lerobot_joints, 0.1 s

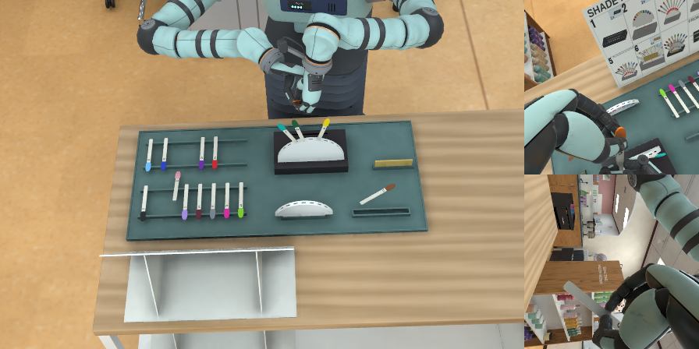R joints 82 52 -53 120 49 -43 22, 525 33 305, 76 33 -56, -3 88 48, 2, tips 15 26 91, 16 44 92, 5 36 56. L joints 111 41 -61 73 135 -120 128, 548 20 338, -33 -41 -85, -83 -31 47, 0, tips 14 -35 103, 18 -47 103, 4 -46 103. Torso joints 214. Base. Camera 1625 192 1605, -56 -14 -82, -17 98 -6
{"right_j1.pos": 81.6, "right_j2.pos": 52.1, "right_j3.pos": -53.4, "right_j4.pos": 119.7, "right_j5.pos": 48.7, "right_j6.pos": -43.3, "right_j7.pos": 22.0, "right_grip.pos": 2, "right_thumb_x.pos": 14.5, "right_thumb_y.pos": 26.2, "right_thumb_z.pos": 90.6, "right_index_x.pos": 16.2, "right_index_y.pos": 44.4, "right_index_z.pos": 91.5, "right_middle_x.pos": 5.4, "right_middle_y.pos": 36.5, "right_middle_z.pos": 56.0, "left_j1.pos": 111.0, "left_j2.pos": 40.7, "left_j3.pos": -61.0, "left_j4.pos": 73.2, "left_j5.pos": 134.8, "left_j6.pos": -119.5, "left_j7.pos": 128.3, "left_grip.pos": 0, "left_thumb_x.pos": 13.8, "left_thumb_y.pos": -34.9, "left_thumb_z.pos": 103.5, "left_index_x.pos": 17.6, "left_index_y.pos": -46.8, "left_index_z.pos": 103.4, "left_middle_x.pos": 3.8, "left_middle_y.pos": -45.6, "left_middle_z.pos": 102.7, "t1.pos": 214.4, "forward.pos": 0.0, "left.pos": 0.0, "turn_left.pos": 0.0}

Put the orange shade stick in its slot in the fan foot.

{"right_j1.pos": 81.6, "right_j2.pos": 52.1, "right_j3.pos": -53.4, "right_j4.pos": 119.7, "right_j5.pos": 48.7, "right_j6.pos": -43.4, "right_j7.pos": 22.0, "right_grip.pos": 0, "right_thumb_x.pos": 14.5, "right_thumb_y.pos": 26.1, "right_thumb_z.pos": 90.6, "right_index_x.pos": 16.2, "right_index_y.pos": 44.4, "right_index_z.pos": 91.5, "right_middle_x.pos": 5.3, "right_middle_y.pos": 36.5, "right_middle_z.pos": 55.9, "left_j1.pos": 111.0, "left_j2.pos": 40.7, "left_j3.pos": -61.0, "left_j4.pos": 73.2, "left_j5.pos": 134.8, "left_j6.pos": -119.5, "left_j7.pos": 128.3, "left_grip.pos": 1, "left_thumb_x.pos": 14.6, "left_thumb_y.pos": -39.9, "left_thumb_z.pos": 101.8, "left_index_x.pos": 18.0, "left_index_y.pos": -44.4, "left_index_z.pos": 102.5, "left_middle_x.pos": 3.9, "left_middle_y.pos": -43.2, "left_middle_z.pos": 101.5, "t1.pos": 214.4, "forward.pos": -0.1, "left.pos": 0.0, "turn_left.pos": 0.0}
